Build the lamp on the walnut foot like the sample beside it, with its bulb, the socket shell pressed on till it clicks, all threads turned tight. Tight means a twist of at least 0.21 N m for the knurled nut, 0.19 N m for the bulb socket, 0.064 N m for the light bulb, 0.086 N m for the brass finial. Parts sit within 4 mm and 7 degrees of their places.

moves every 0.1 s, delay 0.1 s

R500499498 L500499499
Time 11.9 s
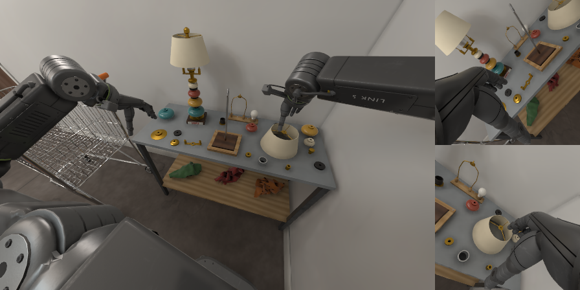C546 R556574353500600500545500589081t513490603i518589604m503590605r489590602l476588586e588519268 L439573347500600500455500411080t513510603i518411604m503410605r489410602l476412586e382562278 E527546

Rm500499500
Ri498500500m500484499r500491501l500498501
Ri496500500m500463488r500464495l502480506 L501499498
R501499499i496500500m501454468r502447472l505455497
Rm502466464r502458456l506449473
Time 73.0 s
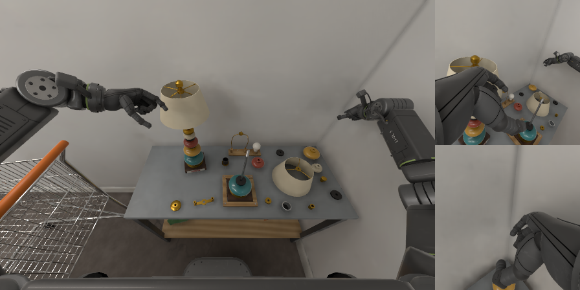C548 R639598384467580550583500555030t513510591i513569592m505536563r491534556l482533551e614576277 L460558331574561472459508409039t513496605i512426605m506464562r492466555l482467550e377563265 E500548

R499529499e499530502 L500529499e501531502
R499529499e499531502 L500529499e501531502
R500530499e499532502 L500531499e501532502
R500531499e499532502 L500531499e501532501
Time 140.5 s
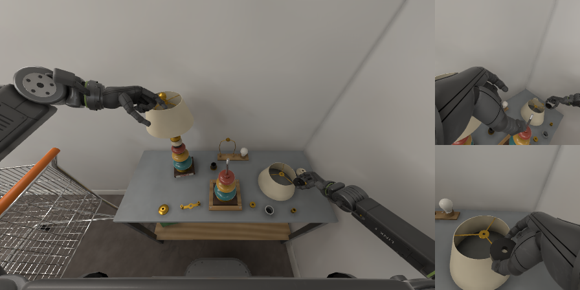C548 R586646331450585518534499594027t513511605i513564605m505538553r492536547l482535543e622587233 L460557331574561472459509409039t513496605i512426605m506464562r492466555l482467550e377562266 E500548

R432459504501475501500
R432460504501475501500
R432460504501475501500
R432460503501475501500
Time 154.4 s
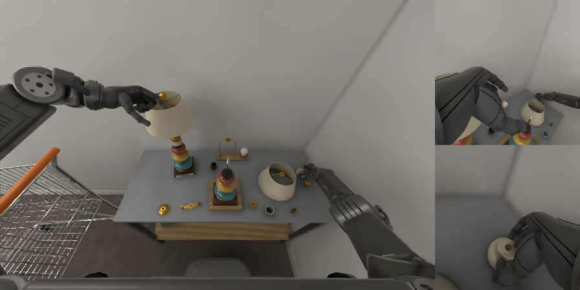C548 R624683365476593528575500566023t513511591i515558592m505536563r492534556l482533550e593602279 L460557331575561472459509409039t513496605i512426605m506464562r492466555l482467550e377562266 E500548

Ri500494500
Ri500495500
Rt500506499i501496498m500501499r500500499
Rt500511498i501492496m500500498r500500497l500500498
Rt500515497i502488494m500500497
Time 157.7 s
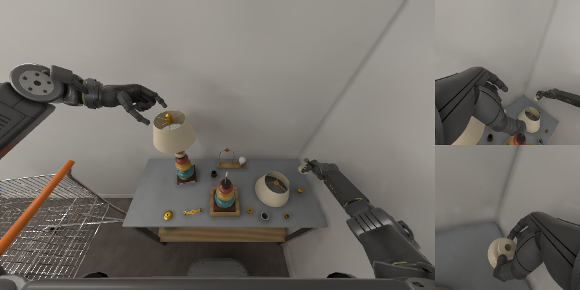C548 R624675364476593528575500566018t514517591i514556592m505538552r491536547l482535543e599602271 L460556331575561473459509409039t513496605i512426605m506464562r492466555l482467550e377561265 E500548

hold
hold
R486489496500496500500
R471479493499490500500
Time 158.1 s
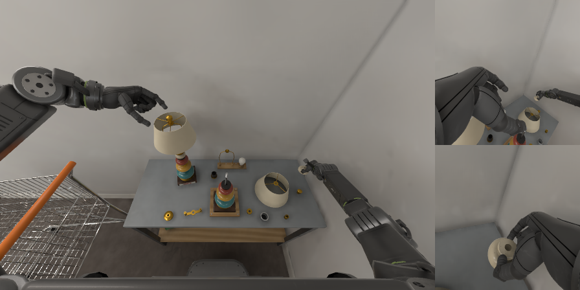C548 R623675364476593528575500566018t514517591i514556592m505538552r491536547l482535543e600603270 L460557331575561472459508409039t513496605i512426605m506464562r492466555l482467550e377562265 E500548

R455468489499485501500
R445462486499481501500t499505498i502489495
R439459485499479501500t499506497i502488494
R436458485499478501500t500508497i503487494
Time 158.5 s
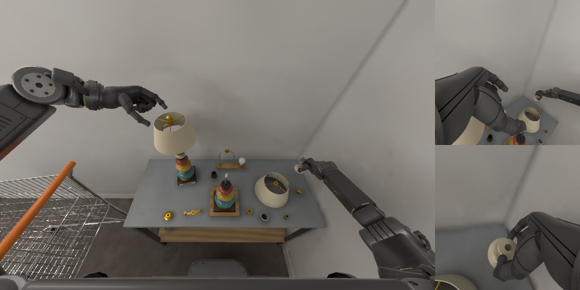C548 R611666362472593523565500576018t514517591i514556592m505538552r491536547l482535543e607601261 L460557331575561472459509409039t513496605i512426605m506464562r492466555l482467550e377562265 E500548

R434459486499477501500t500509497i503486493
R433460486498477501500t500510496i503485492
R432463486498477501500i502484492e507491499
R431465486499477501500
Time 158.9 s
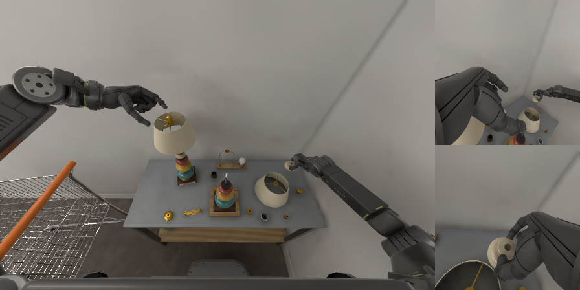C548 R588653357467594514542502591017t514518591i516556593m505538552r491536547l482535543e612596258 L460557331575561472459508409039t513496605i512426605m506464562r492466555l482467550e377562265 E500548

R429468487499477501500t500510496i501485492
R428470487499477501500
R428471487499478501500
R428472486500478501500
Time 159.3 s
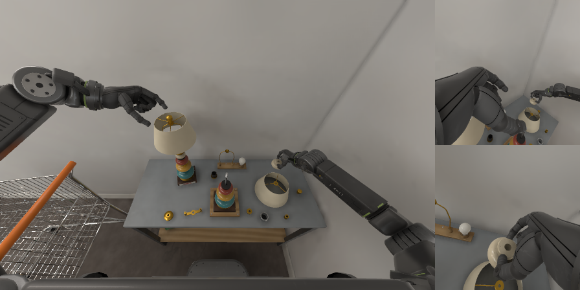C548 R569644354465594506522502597017t514518592i515556593m505538552r491536547l482535543e611596261 L460557331574561472459509409039t513496605i512426605m506464562r492466555l482467550e377562265 E500548

R428472483500478501500
R429472481500479500500
R431472477500479500500
R431471474500480500500e480508522
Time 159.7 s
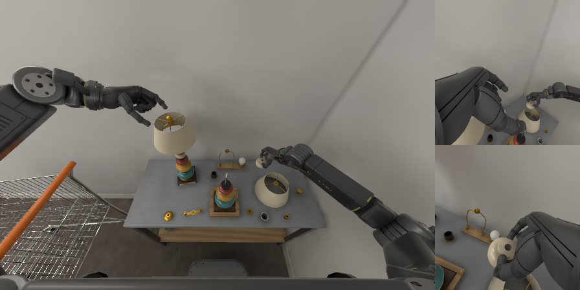C548 R544635348465594497497503600017t514518592i515556593m505538552r491536547l482535543e607597266 L460557331574561472459508409039t513496605i512426605m506464562r492466555l482467550e377562265 E500548

R433470472500481500500e478509522
R435470470500481500500
R438471469500482499500
R442475470500483500500e476501526
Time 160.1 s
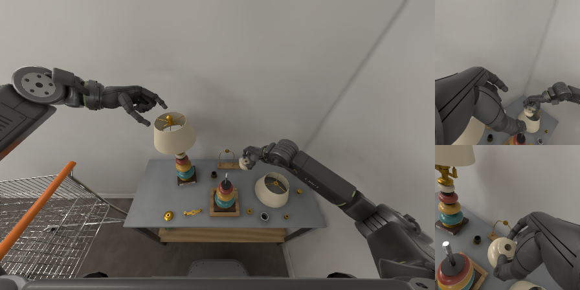C548 R523626339467594490477503597017t514518592i515556593m505538552r491536547l482535543e601600273 L460557331575561472459508409039t513496605i512426605m506464562r492466555l482467550e377562265 E500548

R454487476500487500500e483498522
R468500483500491500500e488498514
R483506490
R493506494
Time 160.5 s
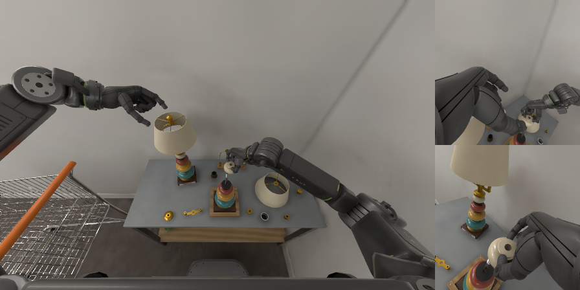C548 R511624333469594486466503594017t514518592i515556593m505538552r491536547l482535543e596599279 L460557331575561472459509409039t513496605i512426605m506464562r492466555l482467550e377562265 E500548

Rt500506497i501488495
Rt500503498i501492497
Ri502491496
hold
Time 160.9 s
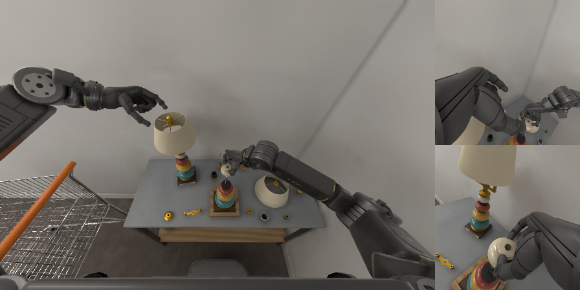C548 R510625332469594486465503594017t514518592i514557593m505538552r491536547l482535543e596600279 L460557331575561472459509409039t513496605i512426605m506464562r492466555l482467550e377562265 E500548

hold
R501499499
R502499499
hold
hold
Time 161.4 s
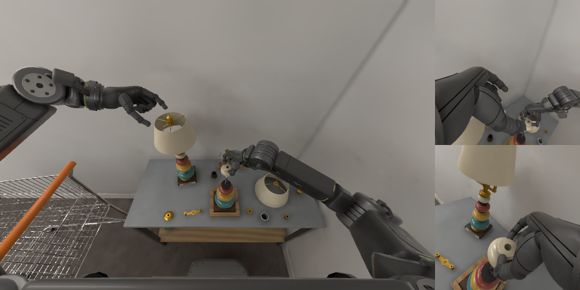C548 R510625332469594486465503594017t514518592i515556593m505538552r491536547l482535543e596600278 L460557331575561472459509409039t513496605i512426605m506464562r492466555l482467550e377562265 E500548

hold
R500501498
R500503498
R500506497
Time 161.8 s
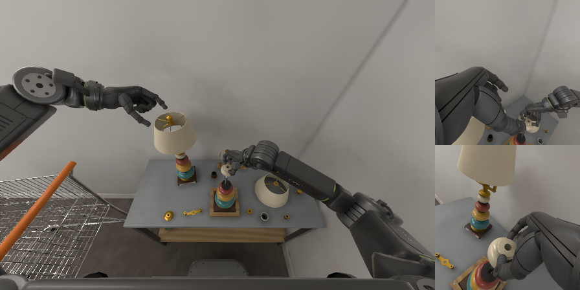C548 R510626332469594486465503594017t514518592i515556593m505538552r491536547l482535543e596600278 L460557331575561472459509409039t513496605i512426605m506464562r492466555l482467550e377562265 E500548

R500508498
R500510498
R501510499
R501508499
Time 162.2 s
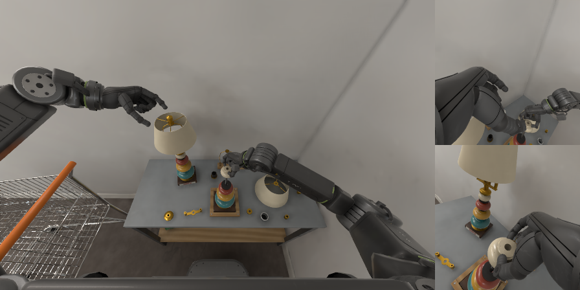C548 R510629332469594486465503594017t514518592i515556593m505538552r491536547l482535543e596601277 L460557331575561472459509409039t513496605i512426605m506464562r492466555l482467550e377562265 E500548

hold
hold
hold
hold
R501512499
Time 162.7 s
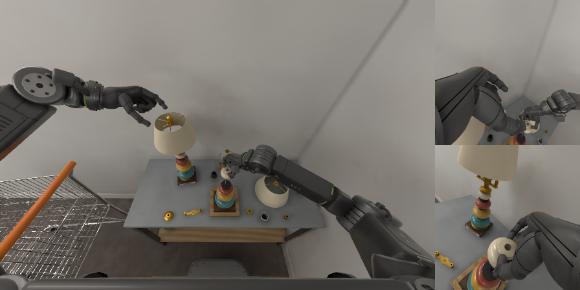C548 R510630332469594486465503594017t514518592i515556593m505538552r491536547l482535543e596601277 L460557331575561472459509409039t513496605i512426605m506464562r492466555l482467550e377562265 E500548

R501525499
R501538498
R500544498
R500544498i501490495
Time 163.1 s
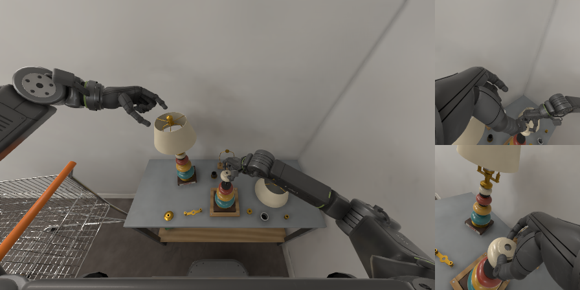C548 R510639332469594485465503594017t514518592i515556593m505538552r491536547l482535543e595604274 L460557331575561472459509409039t513496605i512426605m506464562r492466555l482467550e377562265 E500548

R500540499t499505497i501488494
R501533499t499506497i502487494
R501524499t500508497i503486493
R501515498t500509496i503485492
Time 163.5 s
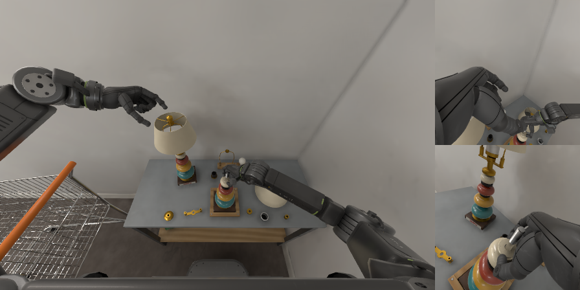C548 R510651332469594485465503594017t514517592i514556593m505538552r491536547l482535543e593607272 L460557331575561472459509409039t513496605i512426605m506464562r492466555l482467550e377562265 E500548

Rt500505498i502490495
Rt500502499i500496499
R501499499t500499500i499500500
Rt499498500i499501500
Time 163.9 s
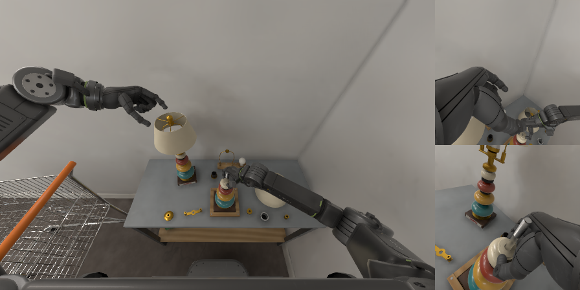C548 R510653332469594486465503594019t514517592i514557593m505538552r491536547l482535543e593607272 L460557331575561472459509409039t513496605i512426605m506464562r492466555l482467550e377562265 E500548

Rt500498500i500502500
Rt500498500i500503500
Rt499495499i499507499m500499502r500499501l500500501
Rt499491501i499511499m500499505l501498502
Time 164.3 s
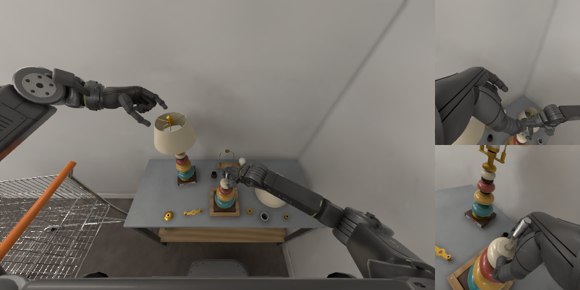C548 R510653332469594486465503594024t514513592i514561592m505538553r491536547l482535543e593607272 L460557331575561472459509409039t513496605i512426605m506464562r492466555l482467550e377562265 E500548

Rt499494500i499508499m500498506r500498505l500498504
Rt500499499m500499506r500499504l500499503
Rt500502499m500500505
Rt500502499r500500502l501500501
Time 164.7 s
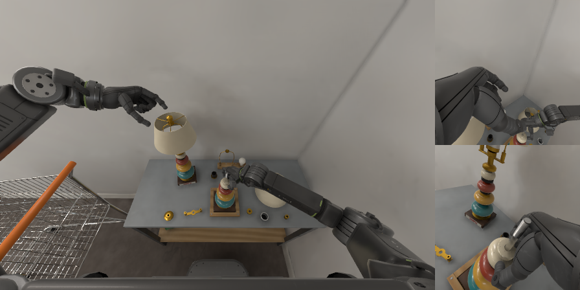C548 R510652332469594486465503594031t513509591i513569592m505536560r492534551l482533547e593607272 L460557331575561472459509409039t513496605i512426605m506464562r492466555l482467550e377562265 E500548

Rm500500502l500500501
Rr500500502l500500501
Rl500500501
Rr500500502l501500501
Rl501500501
R501497499l500500501 L500502499t499501500i500498500
R505486501r500500501l500500502 L499517498
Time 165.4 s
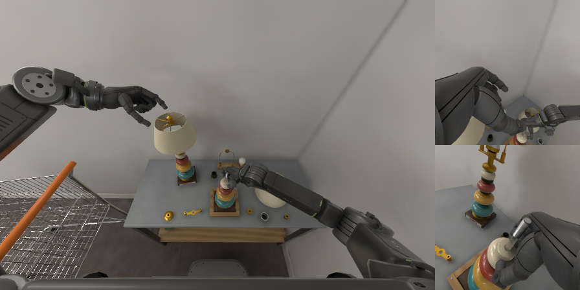C548 R510652332469594486465503594030t513510591i513569591m505536562r492534555l482533549e593607272 L460557331575561472459509409039t513496605i512425605m506464562r492466555l482467550e377562265 E500548

R511473504 L496535497500499501500t500501500
R521462507499501502500 L494554496501498501500
R531460510497503504500e524480501 L492566494
R545465514495507507500 L491573493501497502500
